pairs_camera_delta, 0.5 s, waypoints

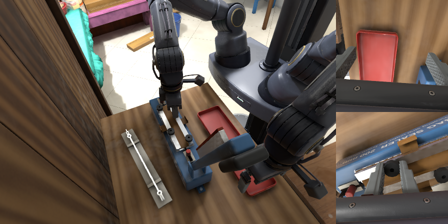R 26 -2 735, 10 64 76, 6 76 -65, 23. L 247 176 529, 10 64 76, -93 33 -16, 110. Base. Camera 666, -10 -64 -76

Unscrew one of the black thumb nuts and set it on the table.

R: position x=+0 y=-1 z=+0 rotation rx=-1.8 ry=-12.2 rz=-14.6 grip=+10 | L: position x=+0 y=+0 z=+0 | base forward=+0 left=+0 turn_left=+0.0
